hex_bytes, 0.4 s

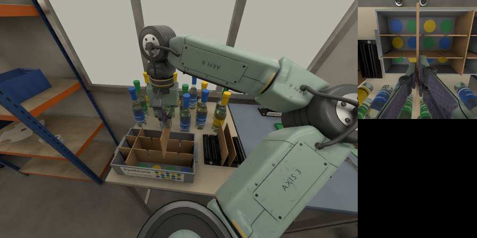R -44 301 309, 0 100 -5, -99 1 11, 2. Base. Head 6 42. Camera 507, 0 67 74, 100 0 0

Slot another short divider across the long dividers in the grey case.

8CAB0F82F7FC81F7FDFFF800800800800800
